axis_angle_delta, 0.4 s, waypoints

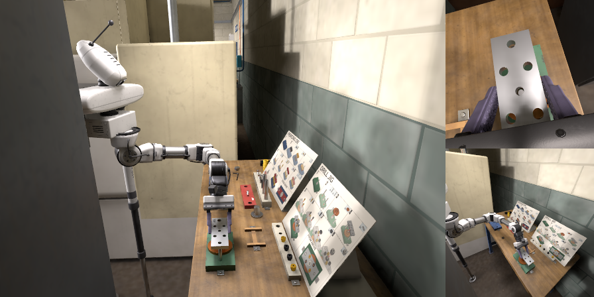R 738 -231 95, 18 -59 -79, -96 -29 0, 58. Camera 1011 -1083 699, -27 91 -32, 96 28 -3

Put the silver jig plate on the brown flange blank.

position: -0.1 0.0 -0.7; rotation: -0.94 -0.28 -0.18 0.2; gripper: 4.8
